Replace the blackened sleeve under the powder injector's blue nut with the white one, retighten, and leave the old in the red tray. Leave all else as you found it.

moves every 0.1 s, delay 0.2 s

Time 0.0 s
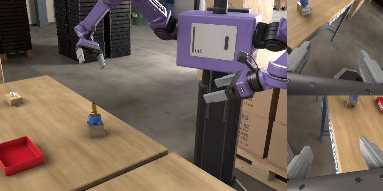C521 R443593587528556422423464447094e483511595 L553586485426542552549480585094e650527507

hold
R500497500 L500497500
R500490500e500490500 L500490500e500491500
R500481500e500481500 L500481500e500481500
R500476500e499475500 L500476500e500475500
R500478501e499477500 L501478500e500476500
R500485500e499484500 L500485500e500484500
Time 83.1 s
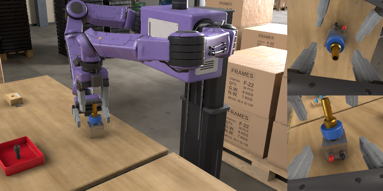C521 R455619501533527410406500466094e427536599 L458600492500600500586500552072e526541443

R485472542514500505500e520440528 L510447474
R487475535514500505500e523444519 L512458470
R491481525511500504500e522456510 L510470474
R494489516507500503500 L507483482
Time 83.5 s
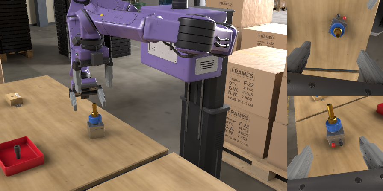C521 R450609515531541414406500466094e432518610 L461582485500600500586500552094e533533442

L503492491
hold
R499499501501500500500
hold
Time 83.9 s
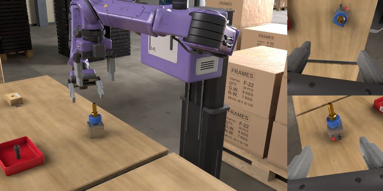C521 R448607519530547417406500466094e436511611 L462578480500600500586500552094e536531441

hold
L500500500
hold
hold
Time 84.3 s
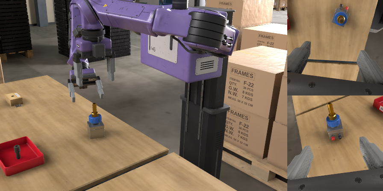C521 R448606519530547417406500466094e436510611 L462578480500600500586500552094e536531441

hold
hold
hold
hold
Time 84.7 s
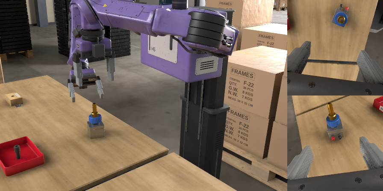C521 R448606519530547417406500466094e436510611 L462578480500600500586500552094e536531441

hold
hold
hold
hold
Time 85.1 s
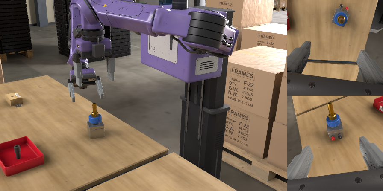C521 R448606519530547417406500466094e436510611 L462578480500600500586500552094e536531441

hold
hold
hold
hold
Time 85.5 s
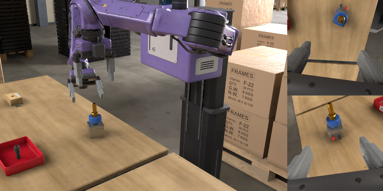C521 R448606519530547417406500466094e436510611 L462578480500600500586500552094e536531441

done
